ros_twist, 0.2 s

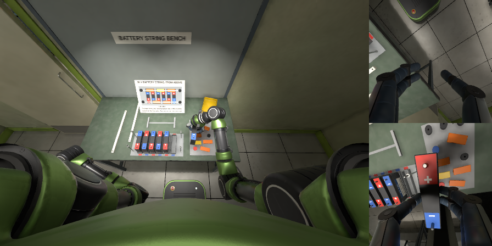R 473 -67 1095, 2 13 -99, -14 -98 -13, 28, tips 0 -22 144, 12 23 146, -12 23 147. L 197 561 1052, 0 0 -100, -76 64 0, 40, tips 0 29 146, 12 -28 147, -12 -28 147. Base. Head 0 60. Camera 101 1 1834, 50 0 -87, 0 -100 0

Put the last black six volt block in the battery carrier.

right_twist: {linear: {x: -0.036, y: 0.270, z: 0.059}, angular: {x: -0.04, y: 0.01, z: 0.26}}
right_gripper: {position: 0.014}
right_thumb: {thumb_x: 0.000, thumb_y: 0.000, thumb_z: 0.000}
right_index: {index_x: 0.000, index_y: 0.000, index_z: 0.000}
right_middle: {middle_x: 0.000, middle_y: 0.000, middle_z: 0.000}
left_twist: {linear: {x: 0.000, y: 0.002, z: -0.001}, angular: {x: 0.00, y: 0.00, z: 0.00}}
left_gripper: {position: 0.040}
left_thumb: {thumb_x: 0.000, thumb_y: 0.000, thumb_z: 0.000}
left_index: {index_x: 0.000, index_y: 0.000, index_z: 0.000}
left_middle: {middle_x: 0.000, middle_y: 0.000, middle_z: 0.000}
cmd_vel: {linear: {x: 0.000, y: 0.000}, angular: {z: 0.00}}
head: {pan: 0.00, tilt: 0.00}
